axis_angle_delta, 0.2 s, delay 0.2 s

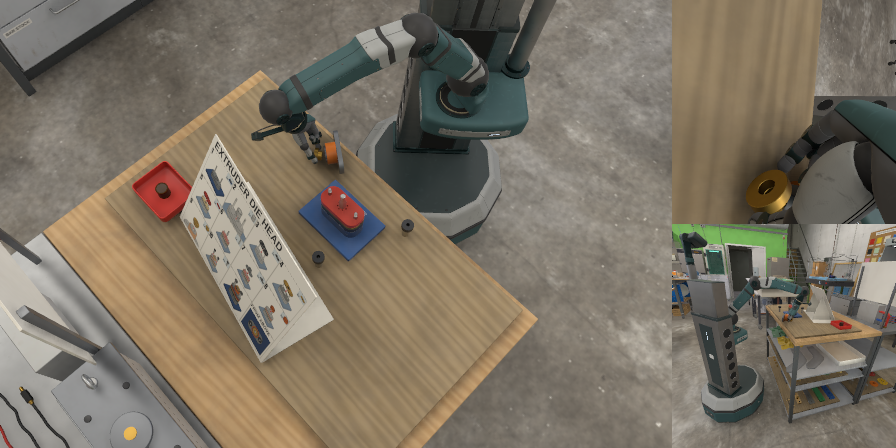R 318 -409 842, 41 40 -82, -91 13 -39, 27, tips 15 18 124, 15 76 125, 6 44 74. Base. Camera 1072 -354 2137, -39 0 -92, -3 100 1

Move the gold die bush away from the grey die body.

position: 0.2 -0.1 -0.3; rotation: -0.46 0.71 0.54 0.1; gripper: 2.4; thumb: 0.0 0.4 0.0; index: 0.0 -0.6 -0.1; middle: 0.0 0.0 0.0
base: 0.0 0.0 0.0
